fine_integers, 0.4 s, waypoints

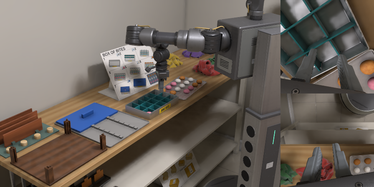R 381 -280 316, 1 0 -100, -62 78 0, 20. L 416 332 76, 0 0 -100, 94 -33 0, 37. Camera -1438 1388 991, 82 -41 -41, -45 -89 -1
38139,-27956,31643,-10338,29597,8,1992,41604,33174,7593,-25584,-18156,16,3718

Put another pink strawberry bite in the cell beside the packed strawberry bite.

38091,-27955,31698,-10337,29591,22,1992,52596,21598,6378,-25613,-18168,-27,3718
